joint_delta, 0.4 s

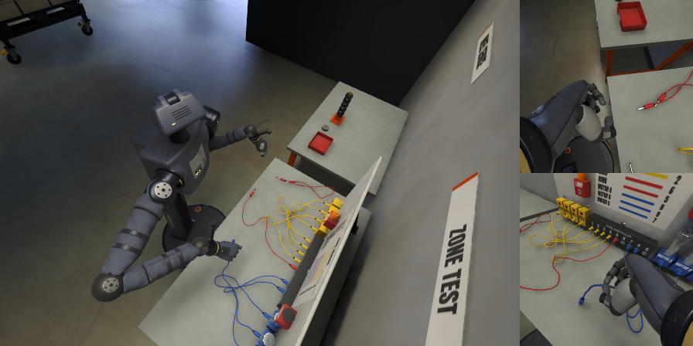R joints 61 90 -92 140 34 -32 86, 376 -229 179, 1 46 -89, 100 -1 0, 0, tips 17 37 107, 19 51 108, 7 45 63, -11 43 56, -22 41 51. L joints -14 13 28 138 16 -103 86, 364 374 138, 44 -42 -79, -9 -90 43, 14, tips 17 -27 107, 17 -67 108, 6 -44 74, -10 -40 66, -21 -39 59. Torso joints 814. Base. Camera 482 -579 1311, -8 57 -82, 95 29 11

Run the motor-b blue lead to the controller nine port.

R438465463473297455654501t502513492i503488491m500500501r500500500l501499501 L500500500500500500500499t500500499i500500501m500500500r500500500l500500499 B500500500
